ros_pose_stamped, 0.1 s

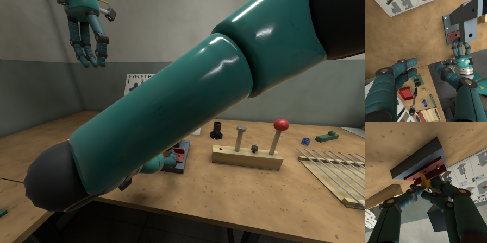R 477 119 69, 87 -15 -47, 34 88 34, 4, tips 0 -14 145, 12 17 147, -12 -4 143. L 496 307 307, -1 0 -100, -33 -94 0, 36, tips 0 27 145, 12 -26 146, -12 -26 147. Base. Head 11 23. Camera 194 18 284, 90 17 -39, 19 -98 0
right_pose: {position: {x: 0.4772, y: 0.1189, z: 0.0687}, orientation: {x: 0.242, y: 0.823, z: 0.057, w: 0.511}}
right_gripper: {position: 0.0041}
right_thumb: {thumb_x: 0.0000, thumb_y: -0.0144, thumb_z: 0.1447}
right_index: {index_x: 0.0115, index_y: 0.0173, index_z: 0.1466}
right_middle: {middle_x: -0.0115, middle_y: -0.0036, middle_z: 0.1426}
left_pose: {position: {x: 0.4963, y: 0.3065, z: 0.3069}, orientation: {x: -0.986, y: 0.168, z: 0.005, w: 0.001}}
left_gripper: {position: 0.0360}
left_thumb: {thumb_x: 0.0000, thumb_y: 0.0272, thumb_z: 0.1452}
left_index: {index_x: 0.0115, index_y: -0.0258, index_z: 0.1464}
left_middle: {middle_x: -0.0115, middle_y: -0.0259, middle_z: 0.1467}
base: {forward: 0.0000, left: 0.0000, turn_left: 0.000}
head: {pan: 0.191, tilt: 0.401}

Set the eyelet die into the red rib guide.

right_pose: {position: {x: 0.4902, y: 0.1184, z: 0.0679}, orientation: {x: 0.244, y: 0.824, z: 0.060, w: 0.508}}
right_gripper: {position: 0.0000}
right_thumb: {thumb_x: 0.0000, thumb_y: -0.0052, thumb_z: 0.1413}
right_index: {index_x: 0.0115, index_y: 0.0040, index_z: 0.1415}
right_middle: {middle_x: -0.0115, middle_y: -0.0040, middle_z: 0.1428}
left_pose: {position: {x: 0.4961, y: 0.3068, z: 0.3070}, orientation: {x: -0.986, y: 0.168, z: 0.004, w: 0.001}}
left_gripper: {position: 0.0361}
left_thumb: {thumb_x: 0.0000, thumb_y: 0.0273, thumb_z: 0.1452}
left_index: {index_x: 0.0115, index_y: -0.0259, index_z: 0.1464}
left_middle: {middle_x: -0.0115, middle_y: -0.0260, middle_z: 0.1461}
